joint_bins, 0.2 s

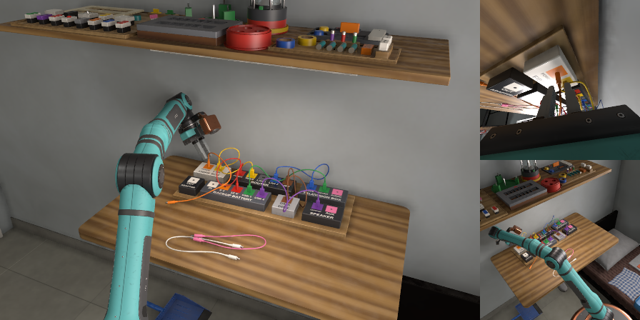R joints -33 34 61 -31 103 120, 843 366 96, 1 -59 -81, 100 1 0, 18. Base. Camera -248 -594 864, 71 52 -48, 59 -81 1

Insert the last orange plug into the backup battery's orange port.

130 127 107 145 136 121 43 128 128 128
